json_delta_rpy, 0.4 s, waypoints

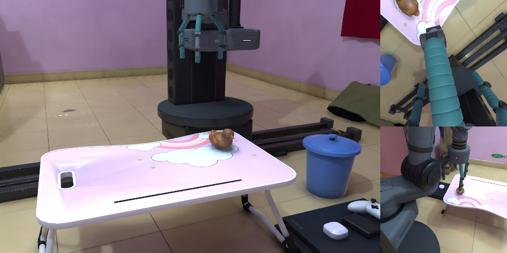R 374 -196 507, 0 0 -100, 0 -100 0, 128. Camera 1390 -655 641, -88 37 -31, 38 92 0

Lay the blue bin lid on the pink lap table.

{"arm": {"position": {"x": 18.7, "y": 85.7, "z": -24.5}, "grip": 0.89}}
